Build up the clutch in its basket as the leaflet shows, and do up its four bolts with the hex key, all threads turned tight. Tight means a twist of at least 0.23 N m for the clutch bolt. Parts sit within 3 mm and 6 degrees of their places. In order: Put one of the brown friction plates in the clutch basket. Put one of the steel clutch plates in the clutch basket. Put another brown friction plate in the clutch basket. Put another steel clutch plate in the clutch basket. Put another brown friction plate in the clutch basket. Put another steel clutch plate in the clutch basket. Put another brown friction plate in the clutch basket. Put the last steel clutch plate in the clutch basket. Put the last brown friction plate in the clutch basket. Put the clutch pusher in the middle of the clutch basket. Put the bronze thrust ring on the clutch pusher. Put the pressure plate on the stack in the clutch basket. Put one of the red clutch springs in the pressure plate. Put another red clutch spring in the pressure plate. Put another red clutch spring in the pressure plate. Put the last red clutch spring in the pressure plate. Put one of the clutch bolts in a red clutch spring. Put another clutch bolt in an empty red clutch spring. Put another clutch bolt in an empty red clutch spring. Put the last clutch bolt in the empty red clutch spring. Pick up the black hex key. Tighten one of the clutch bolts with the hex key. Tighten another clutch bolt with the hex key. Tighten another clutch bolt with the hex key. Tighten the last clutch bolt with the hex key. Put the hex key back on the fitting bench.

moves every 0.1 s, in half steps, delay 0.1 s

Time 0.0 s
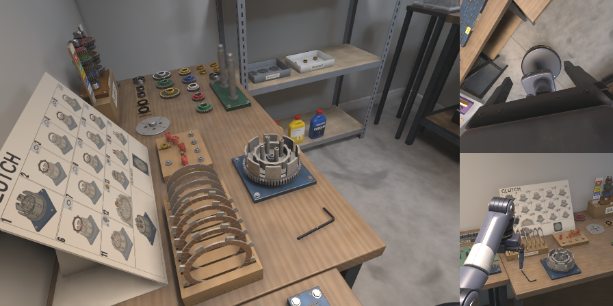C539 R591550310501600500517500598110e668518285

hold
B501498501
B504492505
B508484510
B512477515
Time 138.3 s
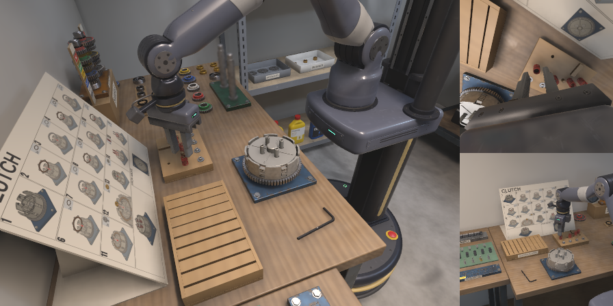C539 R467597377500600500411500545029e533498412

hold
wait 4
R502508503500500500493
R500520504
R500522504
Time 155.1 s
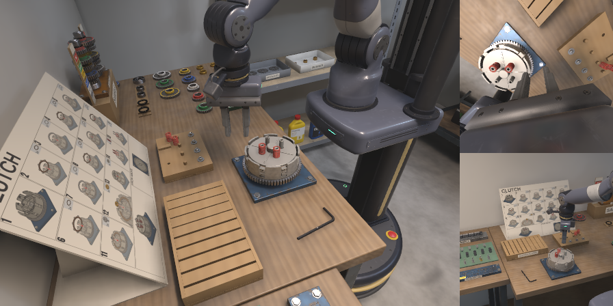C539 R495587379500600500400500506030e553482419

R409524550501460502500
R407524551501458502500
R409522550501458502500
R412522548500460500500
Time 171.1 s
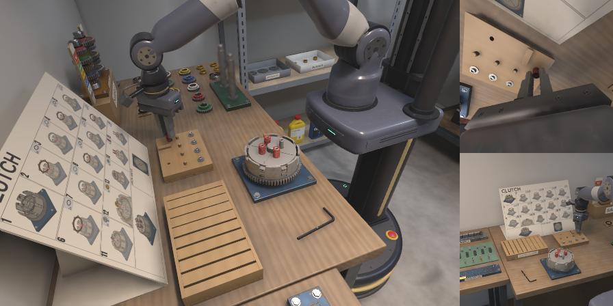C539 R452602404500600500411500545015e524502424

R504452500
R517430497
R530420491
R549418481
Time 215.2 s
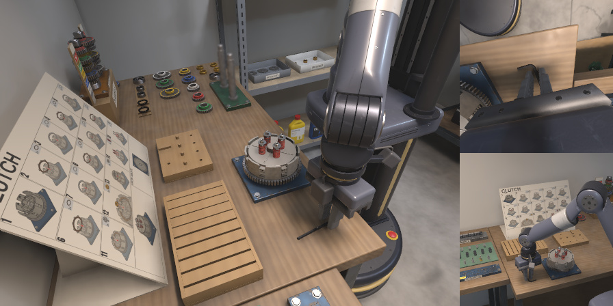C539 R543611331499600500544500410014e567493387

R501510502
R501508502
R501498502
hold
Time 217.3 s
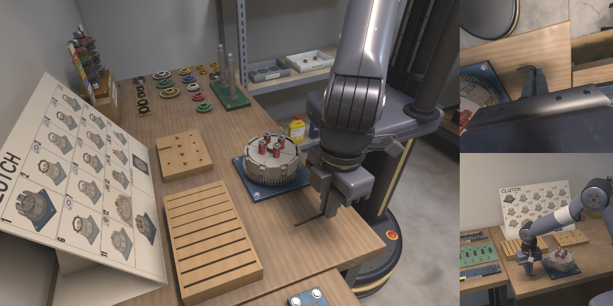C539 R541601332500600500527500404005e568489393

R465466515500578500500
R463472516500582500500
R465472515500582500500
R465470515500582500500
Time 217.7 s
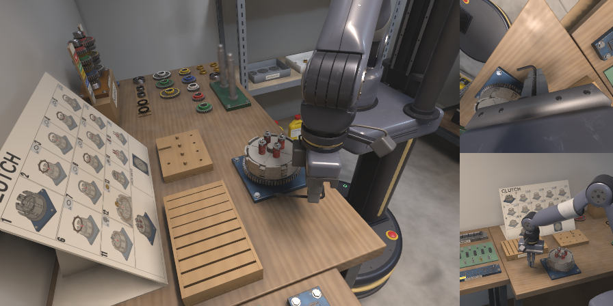C539 R533594335500600500467500405005e566487397

R465470515499582498500
R465470515499582498500
R465472515502582499500
R463472516502582499500
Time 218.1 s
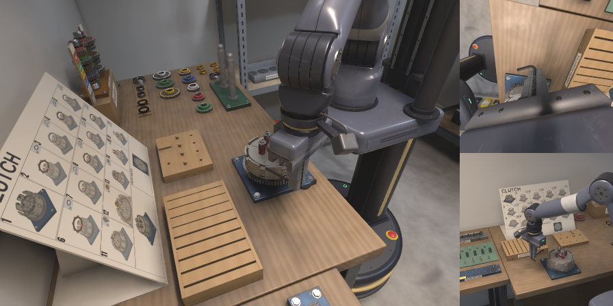C539 R525588338501600500418500442005e564485400

R464472518500582500500
R466472517500582500500
R465476515500582500500
R465482515500582500500
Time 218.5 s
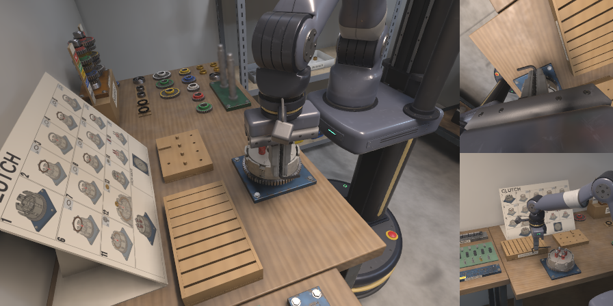C539 R517583341501600500400501500005e561485403

R466488517500584500500
R465492515500584500500
R465498515500582500500
R465504515500582500500
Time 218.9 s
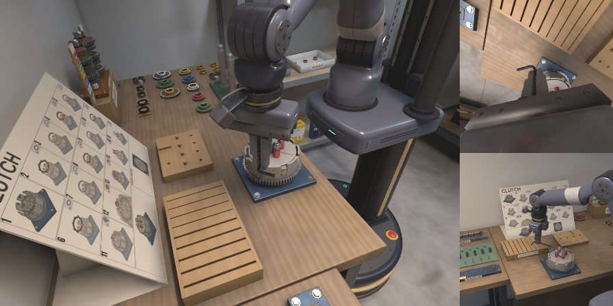C539 R510581344501600500419500558005e558486403

R465508515500582500500
R463512516500582500500
R466514517500582500500
R466516517498584501500
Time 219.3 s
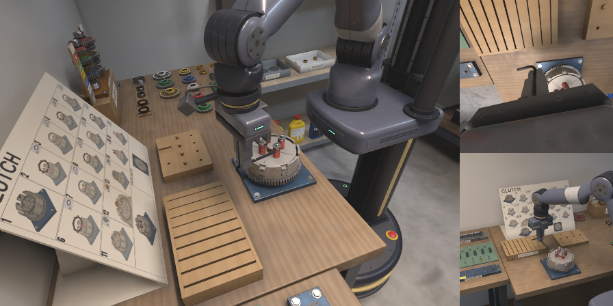C539 R502584347501600500468500595005e554488403

R465518515498584501500
R465518515500582500500
R465518515500582500500
R465516515500582500500
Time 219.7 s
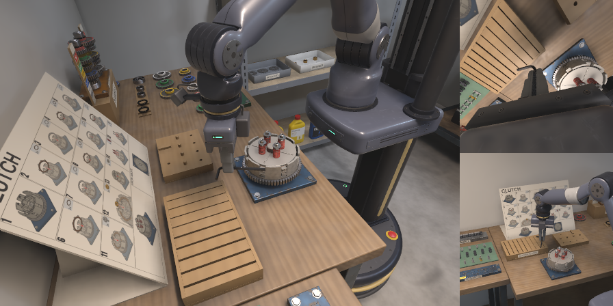C539 R494588350500600500529500596005e549491403

R466518517500582500500
R466518517498584501500
R466518517498582501500
R466522514500576500500
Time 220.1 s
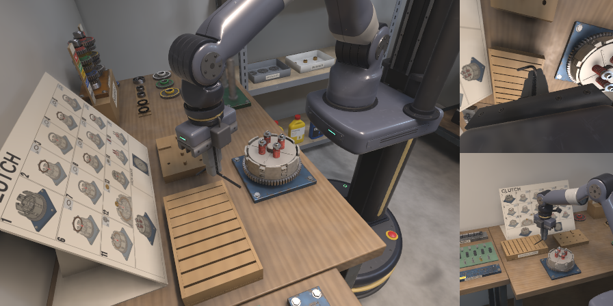C539 R486592353500600500579500561005e544494403

R470528512500568500500
R484536508500542500500
R496536505498516501500
R501522502
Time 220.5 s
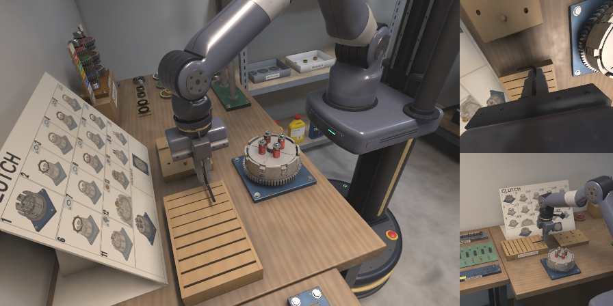C539 R482600354500600500595500532005e539499401

R502506503500500500500
hold
hold
hold
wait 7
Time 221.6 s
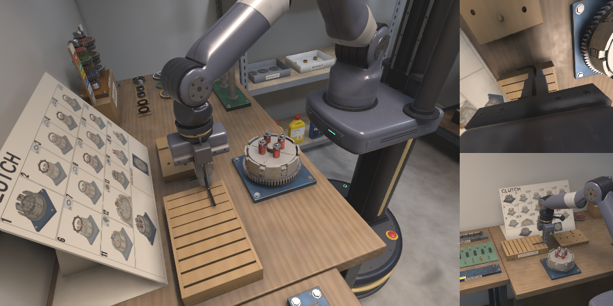C539 R482601355500600500595500532005e539499401

R504500502
R504504502
R502508503
R502510503
R501510502
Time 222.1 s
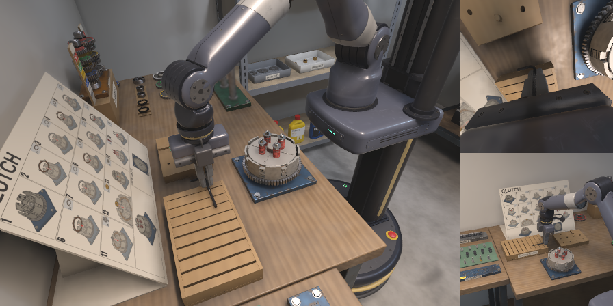C539 R482603355500600500595500532005e539500401

R501508502
R501498502
hold
hold
hold
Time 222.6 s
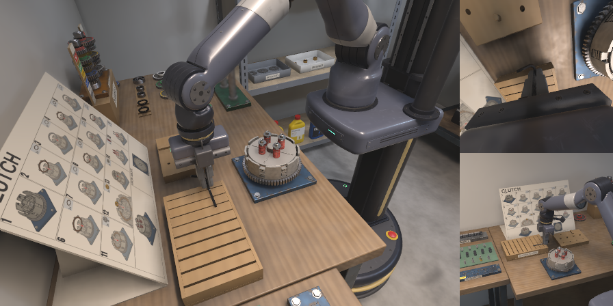C539 R482603355500600500595500532004e539500401

hold
hold
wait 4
R501498502500500500515
R501498502500502500500
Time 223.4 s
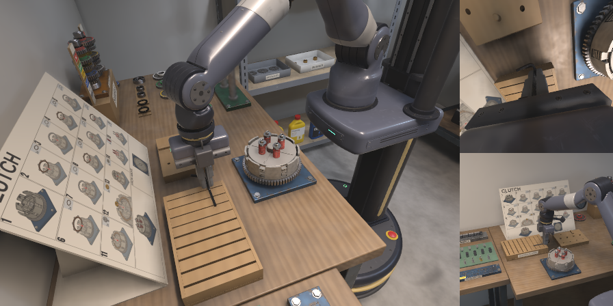C539 R482603355500600500595500532010e538500401

hold
hold
R500498504
R496496512
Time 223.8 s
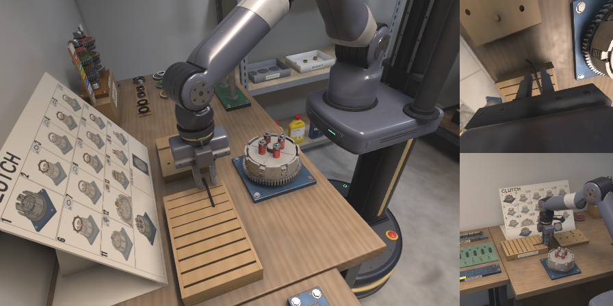C539 R482603355500600500595500531019e538500401

R491498520
R489502524
R489506521
R496518512
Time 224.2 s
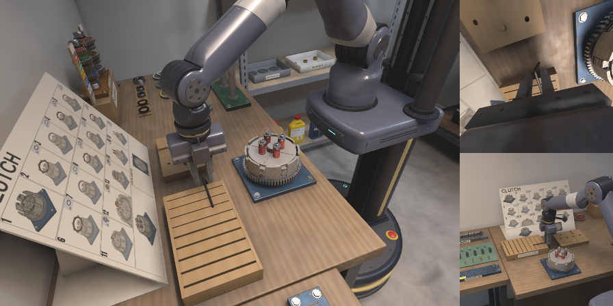C539 R480604359500600500595500531019e537500402

R500526504
R501518502
hold
hold
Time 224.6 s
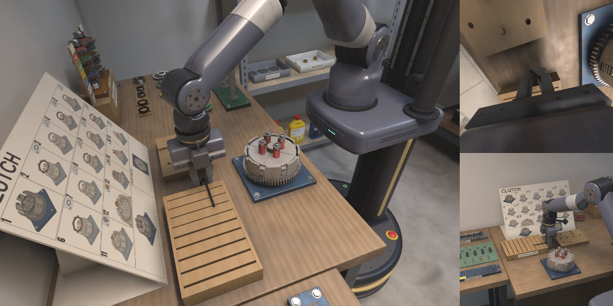C539 R480607359500600500595500531019e536501402

R502498503500500500481
hold
hold
hold
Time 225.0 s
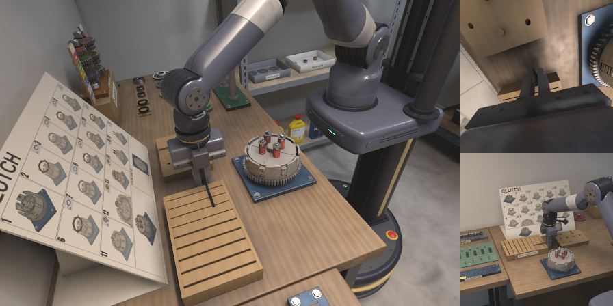C539 R480607359500600500595500531005e536501402

hold
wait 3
R501476502
R502452503498496501500
R509442504498474501500
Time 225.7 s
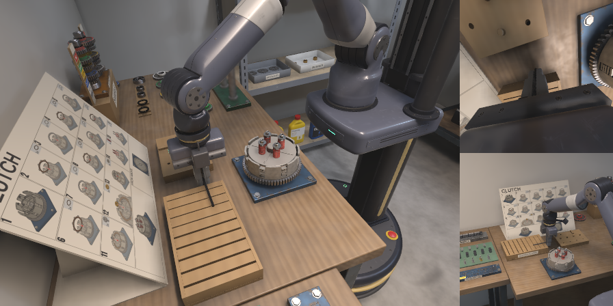C539 R480604359500600500595500531004e538499403

R519444507500450500500
R524454508500430500500
R530466510500416500500
R531474511500412500500
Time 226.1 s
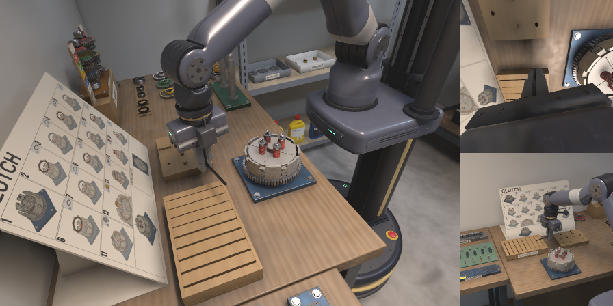C539 R484594360500600499575500567004e543493406

R531472511501410502500
R531472511501408502500
R531474509500410500500
R530474510502410499500
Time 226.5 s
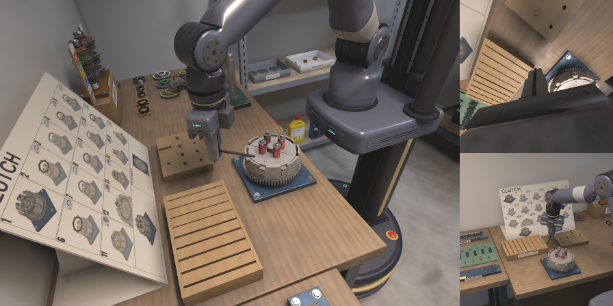C539 R490588362500600500516500599004e549487409

R531474511500410500500
R531478511500412500500
R531480511500410500500
R531482511500408500500
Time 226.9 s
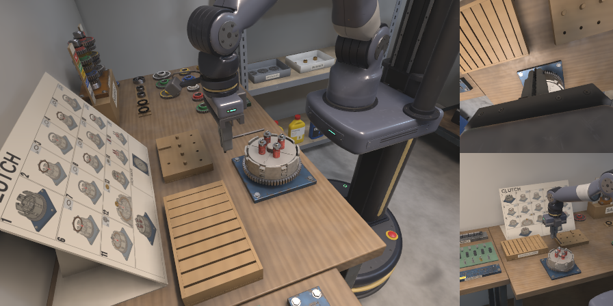C539 R496583364500600500451500587004e554483413

R530484510500410500500
R530486510501410502500
R531486511501410502500
R531488511500410500500
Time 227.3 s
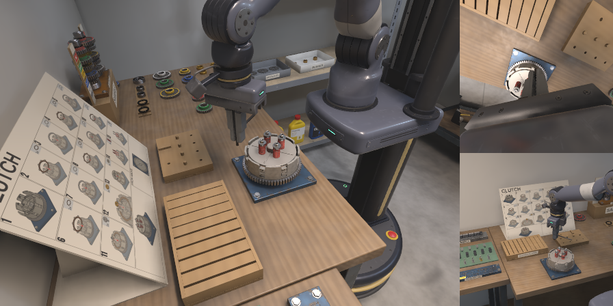C539 R503580366500600500407500538004e560480416

R530490510502408499500
R530490510500410500500
R531490511500410500500
R531490511500412500500
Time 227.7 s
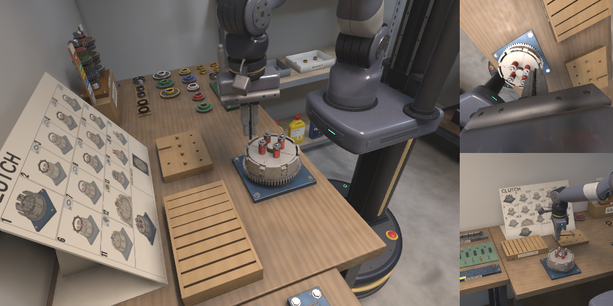C539 R509578368500600500404500471004e564477419

R527494509500416500500
R519506507500440500500
R509518504500472500500
R504516502500490500500
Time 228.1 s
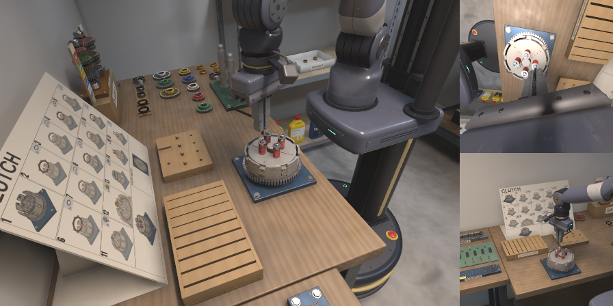C539 R514578369501600500431500427004e566477420

hold
hold
hold
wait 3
R499506503
